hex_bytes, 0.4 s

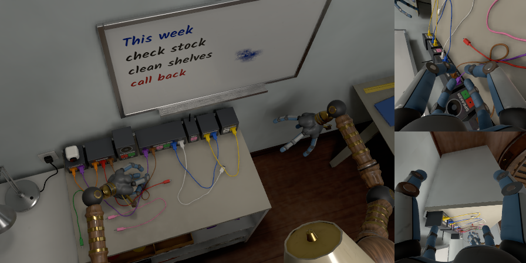R 531 1660 869, -50 87 -6, -52 -35 -77, 195, tips 0 -110 179, 109 0 179, 0 109 179, -109 0 179. L -186 1656 654, 60 57 55, 18 58 -79, 35, tips 0 27 179, 27 0 179, 0 -27 179, -27 0 179. Base. Camera 1755, 4 88 47, 100 -4 0

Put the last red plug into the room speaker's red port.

8008008008008008000008008008008008008008008008008008008009838F19BC5BA9BFA1AD31800800800800800800800800800800800800800800800
